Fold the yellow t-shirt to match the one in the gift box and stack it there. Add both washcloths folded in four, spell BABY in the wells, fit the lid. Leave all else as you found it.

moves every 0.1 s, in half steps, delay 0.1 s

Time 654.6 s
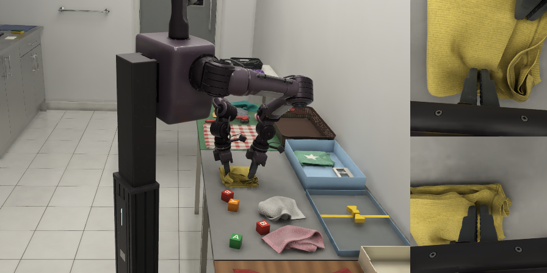C521 R556717700479598497513500401004e583605643 L534720710521598503512501401004e496617771

R501502483
R501502483
R500502485
R502502486
R502504486
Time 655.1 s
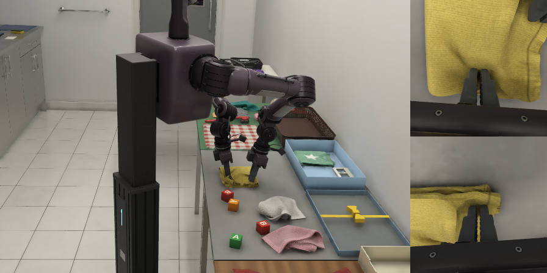C521 R557717696479598497513500401004e584604641 L534720710521598503512501401004e496617771

R500504485
R498504488
R499506493
R500506496
R500506496
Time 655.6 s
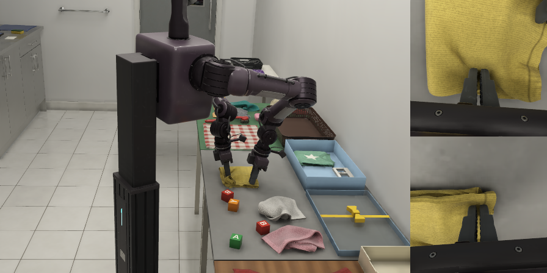C521 R557719693479598497513500401004e584605638 L534720710521598503512501401004e496617771

hold
R500500496
hold
hold
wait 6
R498502499 L496498498498500504500
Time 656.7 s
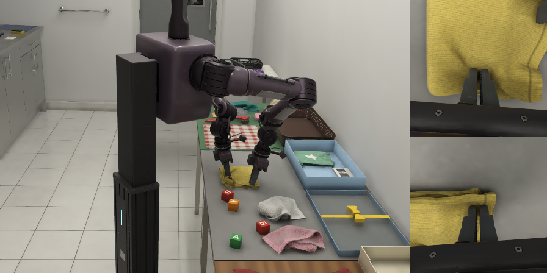C521 R557720693479598497513500401004e584605638 L534720710521598503512501401004e496617771

R498506499503500499500 L494492498498502506500
R498508499 L493488495498504504500
R497508497 L493486495500504504500
L495490496
hold
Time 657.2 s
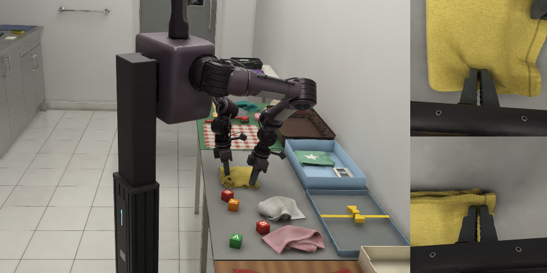C521 R557720693480598499513501401004e584605638 L533717709517599502510500401004e496616771

hold
hold
L497498490
L495498481498502499500
L494498478
L496498479
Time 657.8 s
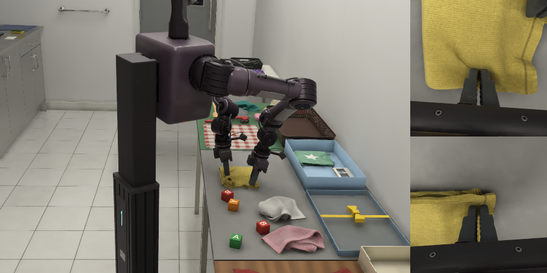C521 R557720693480598499513501401004e584605637 L532717707517599501509500400004e497616770

L496498479501500498500
L496498479
L498498480
L499500480
L499502480
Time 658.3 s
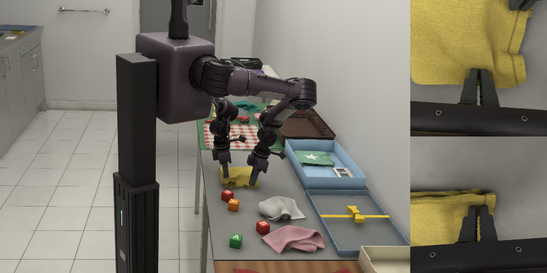C521 R557720693480598499513501401004e584605637 L531717701518598501509500400004e499618767

L498502480
L498502480e515502485
L499502480
L501502483
L499504480
